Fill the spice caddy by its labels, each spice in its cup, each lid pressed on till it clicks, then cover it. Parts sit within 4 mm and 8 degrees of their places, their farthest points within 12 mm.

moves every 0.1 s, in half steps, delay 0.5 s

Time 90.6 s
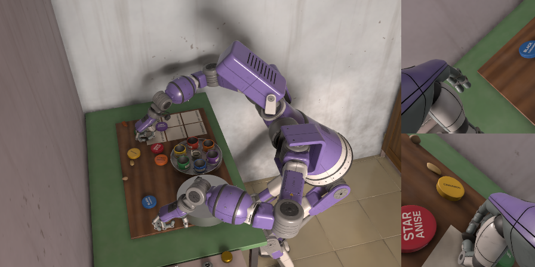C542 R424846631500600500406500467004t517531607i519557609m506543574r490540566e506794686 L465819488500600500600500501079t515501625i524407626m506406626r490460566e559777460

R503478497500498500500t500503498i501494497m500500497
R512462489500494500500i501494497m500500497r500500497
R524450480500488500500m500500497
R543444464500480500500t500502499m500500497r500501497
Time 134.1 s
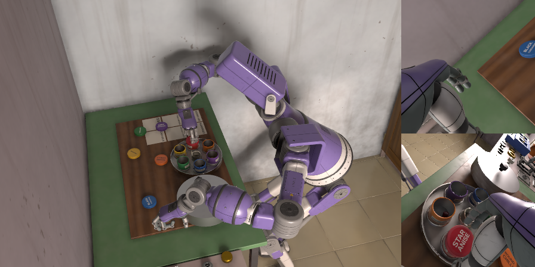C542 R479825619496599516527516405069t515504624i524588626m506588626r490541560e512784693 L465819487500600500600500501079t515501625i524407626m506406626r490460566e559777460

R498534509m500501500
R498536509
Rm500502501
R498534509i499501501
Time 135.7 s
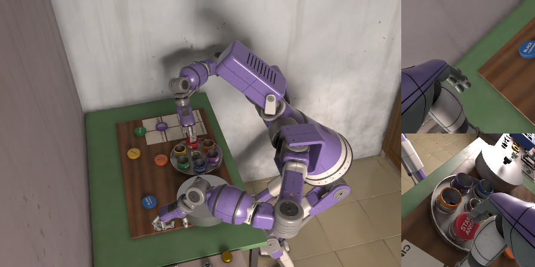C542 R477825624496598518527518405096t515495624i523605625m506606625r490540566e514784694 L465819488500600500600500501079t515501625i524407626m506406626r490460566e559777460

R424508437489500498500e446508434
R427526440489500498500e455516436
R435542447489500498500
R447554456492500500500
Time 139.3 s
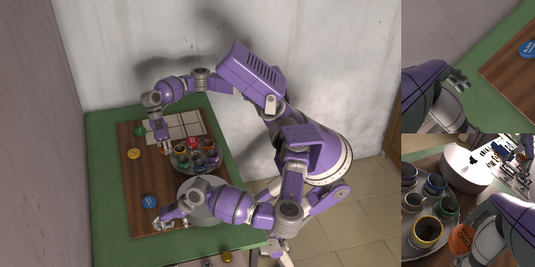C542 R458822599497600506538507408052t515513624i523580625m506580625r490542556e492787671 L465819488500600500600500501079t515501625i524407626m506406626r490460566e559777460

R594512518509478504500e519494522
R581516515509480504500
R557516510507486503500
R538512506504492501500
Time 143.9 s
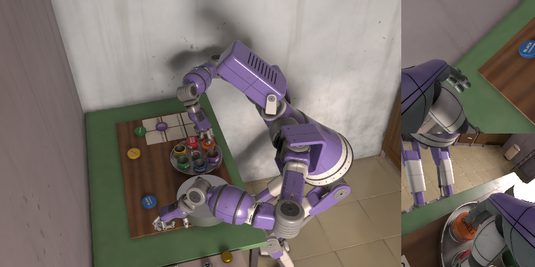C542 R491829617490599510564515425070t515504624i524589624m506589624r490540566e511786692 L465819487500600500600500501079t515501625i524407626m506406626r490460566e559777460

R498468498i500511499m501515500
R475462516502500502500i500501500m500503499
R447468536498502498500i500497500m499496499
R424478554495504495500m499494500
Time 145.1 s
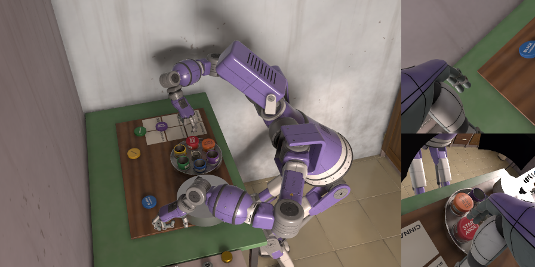C542 R470819632493599508562510422090t515494624i523600625m506600625r490540566e508784690 L465819488500600500600500501079t515501625i524407626m506406626r490460566e559777460

R447552536498502498500
R464546524500502500500
R478534513500502500500
R491520506
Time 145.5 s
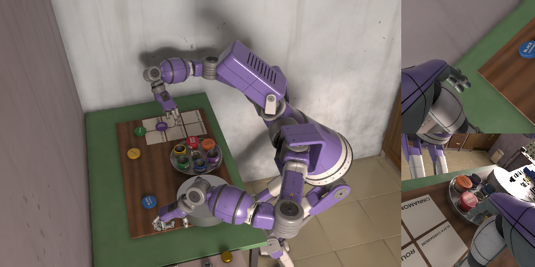C542 R451823645498600502560503420091t515494624i523600625m506599625r490540566e500785682 L465819488500600500600500501079t515501625i524407626m506406626r490460566e559777460

hold
hold
hold
R500512502t500506500i500494500m500495500
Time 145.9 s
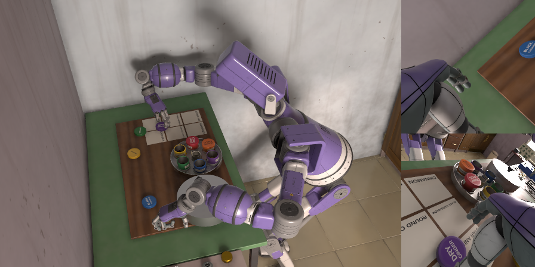C542 R441834652500600499558499419091t515494624i523600625m506599625r490540566e495788674 L465819488500600500600500501079t515501625i524407626m506406626r490460566e559777460

R503526503t500512500i500488500m500489500
R503532503t500512500i501488500m500488500
R503530503t500512500i501488500m500488500
R502522502t500512500i500488500m500488500
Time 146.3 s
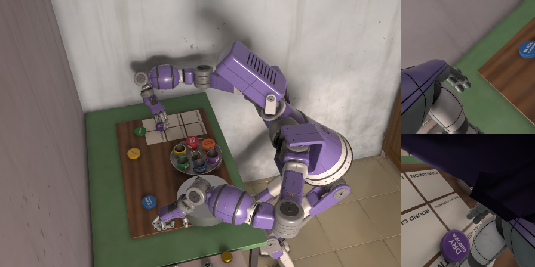C542 R440835652500600500558500419091t515494624i523600625m506599625r490540566e495788674 L465819488500600500600500501079t515501625i524407626m506406626r490460566e559777460

R502512500t500511500i500488500m500488500
R500504500t501500500i500499500m500500499
Rt501506500i499499500m500500499r500500499
Rt501513499i499497500m500497499r500500497
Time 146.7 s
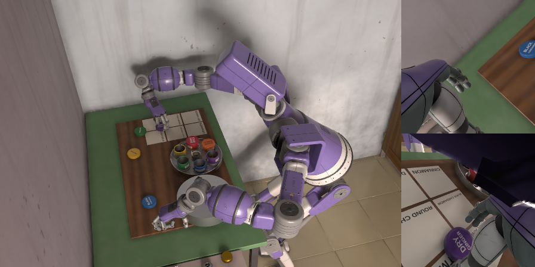C542 R441840653500600500558500419066t515506624i524587625m506588626r490540566e495791674 L465819488500600500600500501079t515501625i524407626m506406626r490460566e559777460

Rt500515498i499494499m500495499
Rt500515498i499492499m500492499r500500497
Ri499491499r500500497
R500498498
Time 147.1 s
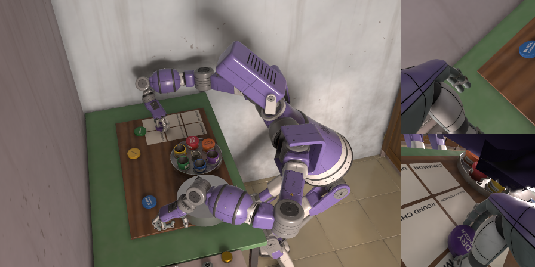C542 R441842653500600500558500418055t515511625i524580625m506581625r490540566e495791674 L465819488500600500600500501079t515501625i524407626m506406626r490460566e559777460

R502488498r500501497
R507474492500498502500
R518458482502498502500t501515498r500501497
R531446466504498501500e521480532
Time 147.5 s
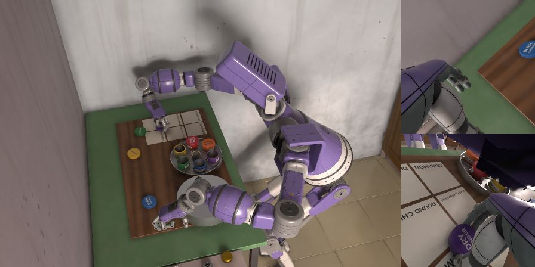C542 R441842653500600500558500419052t515513624i524580625m506581625r490540562e495791674 L465819488500600500600500501079t515501625i524407626m506406626r490460566e559777460

R550444448505496503500e530478541
R563452433505494503500r500501499e531482538
R571462425505494505500
R573472422505494505500
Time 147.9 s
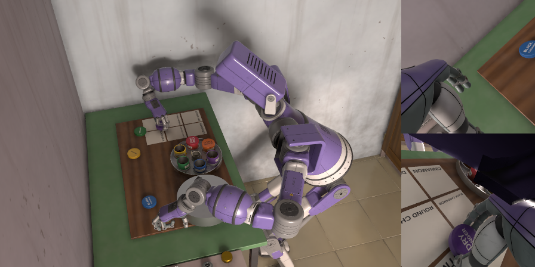C542 R444835650499600501559501419052t515513624i524580625m506580625r490541558e497790677 L465819488500600500600500501079t515501625i524407626m506406626r490460566e559777460

R576480419505494503500
R576488418505494503500
R576494418505494505500
R576498418505494505500e486498485
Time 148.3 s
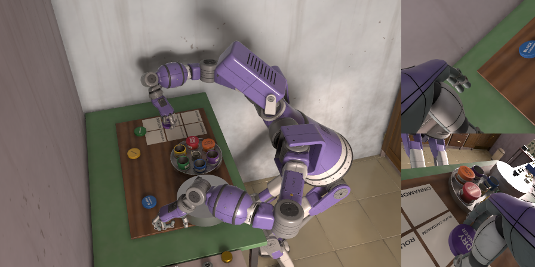C542 R455827638496600505561507421052t515513624i524580625m506580625r490542557e503786685 L465819488500600500600500501079t515501625i524407626m506406626r490460566e559777460

R577502415505494505500e478496476
R577502415505494505500e473498469
R578504417505494503500e467500460
R576504419505492503500
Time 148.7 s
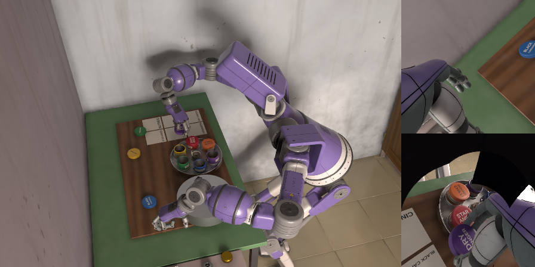C542 R471823621491599510565513425052t515513624i524580625m506580625r490542556e504786686 L465819488500600500600500501079t515501625i524407626m506406626r490460566e559777460

R568504428505494505500
R556504438503496503500
R541504456500496502500
R526504472500498502500
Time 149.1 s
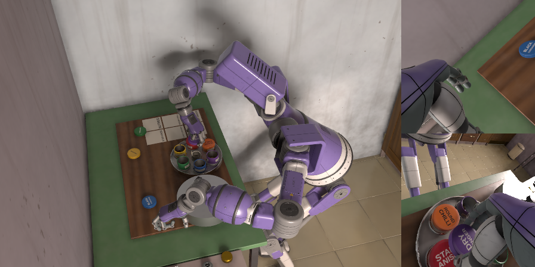C542 R487824603487598514567520429052t515513624i524580625m506580625r490542556e498785679 L465819488500600500600500501079t515501625i524407626m506406626r490460566e559777460

R513502485
hold
R500500500
hold
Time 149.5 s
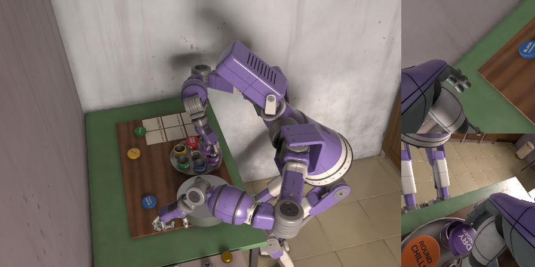C542 R500825590483597517569524432052t515513624i524580625m506580625r490542556e491785668 L465819487500600500600500501079t515501625i524407626m506406626r490460566e559777460

hold
hold
R508512508
R513522513
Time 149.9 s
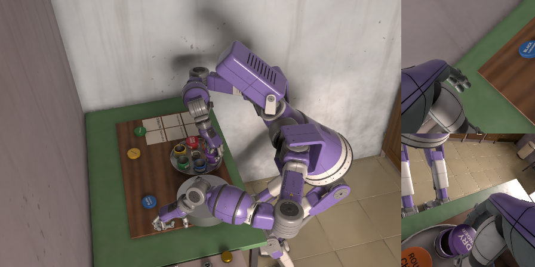C542 R501825589483597517569524432052t515513624i524580625m506580625r490542556e490786666 L465819488500600500600500501079t515501625i524407626m506406626r490460566e559777460

R511524512
R503518505
R495512505
R492508508500498498500
R492508508492500490500e513506524
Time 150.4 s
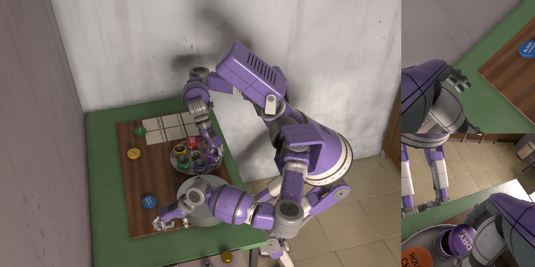C542 R502827590482597517569524432052t515513624i524580625m506580625r490542556e491787668 L465819487500600500600500501079t515501625i524407626m506406626r490460566e559777460

R493508506482500482500
R493510506477500479500
R495508503479500478500
R498506500487500487500
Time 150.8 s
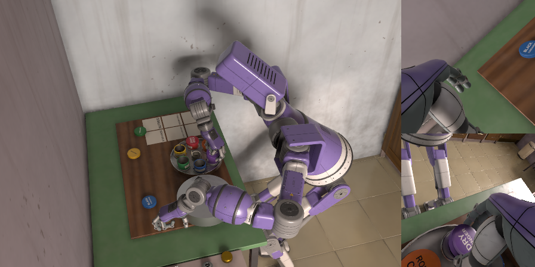C542 R502830591483597517570524432052t515513624i524580625m506580625r490542556e492789670 L465819487500600500600500501079t515501625i524407626m506406626r490460566e559777460

R500502500495500495500
hold
hold
R500502500t500511499i500494499m500494499
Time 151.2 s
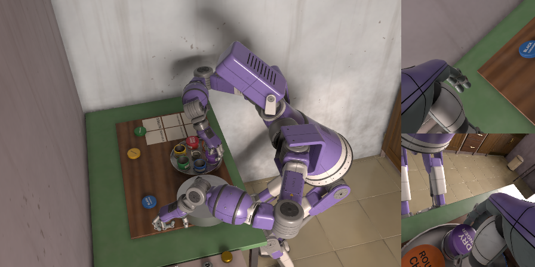C542 R502832592498600502572503430052t515513624i524580625m506580625r490542556e497793676 L465819488500600500600500501079t515501625i524407626m506406626r490460566e559777460

Rt500504500i500498500m500498500
Rt500499500i500501500m500501500
R502496500t500499500i500502500
R502486498505500503500t500499500i500502500m500502500
